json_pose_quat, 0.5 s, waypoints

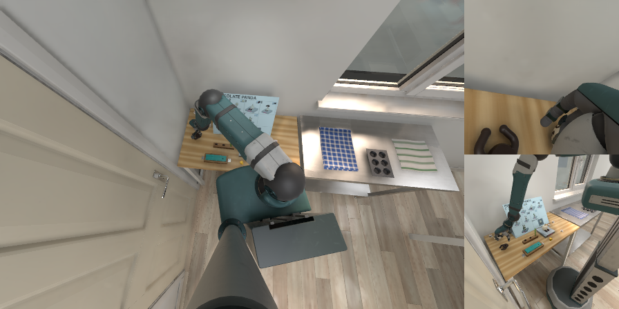R 589 312 65, 2 -2 -100, 85 52 1, 49, tips 15 3 124, 15 90 125, 6 44 74. Base. Camera -5 163 1027, 36 -6 -93, -17 -98 0
{"arm": {"position": [0.589, 0.312, 0.065], "rotation": [0.015, 0.490, 0.872, -0.002], "gripper": 0.049, "thumb": [0.015, 0.003, 0.124], "index": [0.015, 0.090, 0.125], "middle": [0.006, 0.044, 0.074]}, "base": [0.000, 0.000, 0.000]}

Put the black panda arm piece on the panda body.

{"arm": {"position": [0.586, 0.320, 0.015], "rotation": [0.014, 0.490, 0.871, 0.003], "index": [0.016, 0.090, 0.125]}}
